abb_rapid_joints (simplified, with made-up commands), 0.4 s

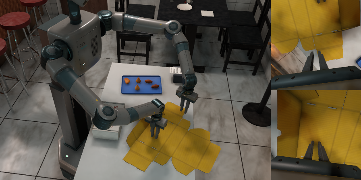R joints 70 16 -99 82 73 -73 -20, 607 -38 15, 0 0 -100, 100 0 0, 18. L joints 89 24 -122 74 100 -59 -48, 690 199 75, -1 0 -100, -100 8 1, 20. Torso joints 809. Base. Camera 1053 -1013 1371, -38 63 -67, 85 52 0
T_ROB_R: MoveAbsJ [70.5,16.2,-99.1,81.8,72.6,-73.4,-20.4], v10, fine, tool0;
T_ROB_R: g_MoveTo 18.4;
T_ROB_L: MoveAbsJ [89.5,24.4,-122.0,74.3,99.7,-59.4,-47.6], v10, fine, tool0;
T_ROB_L: g_MoveTo 19.7;
Set_torso [809.3];
Set_base [0.0,0.0,0.0];

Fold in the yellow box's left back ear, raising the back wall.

T_ROB_R: MoveAbsJ [69.3,15.8,-99.7,80.4,72.1,-72.2,-21.3], v20, fine, tool0;
T_ROB_R: g_MoveTo 19.9;
T_ROB_L: MoveAbsJ [82.0,20.3,-120.3,59.4,101.0,-58.0,-58.3], v200, fine, tool0;
Set_base [-0.1,0.1,0.0];
